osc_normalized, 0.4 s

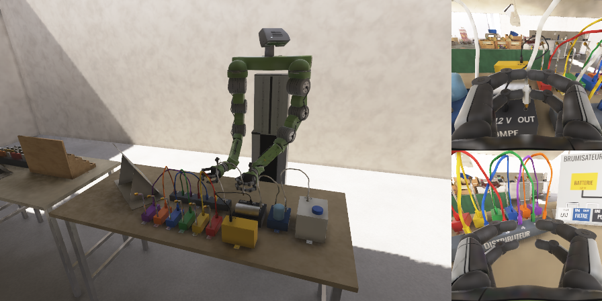R 545 -267 95, 92 -40 -6, -40 -92 1, 26, tips 18 -21 131, 18 21 131, -18 21 131, -18 -21 131. L 647 6 140, 100 -5 1, -5 -100 0, 0, tips 19 8 129, 18 -7 132, -18 -12 130, -18 12 130. Base. Camera 1765 344 827, -86 -33 -38, -35 94 -3

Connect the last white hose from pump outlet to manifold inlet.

[0.004, -0.004, -0.004, 0.000, 0.000, 0.000, 0.59, 0.000, 0.000, 0.000, 0.000, 0.000, 0.000, 0.000, 0.000, 0.000, 0.000, 0.000, 0.000, 0.147, -0.010, -0.123, 0.000, 0.000, 0.000, 1.00, 0.000, 0.000, 0.000, 0.000, 0.000, 0.000, 0.000, 0.000, 0.000, 0.000, 0.000, 0.000, 0.000, 0.000, 0.000]
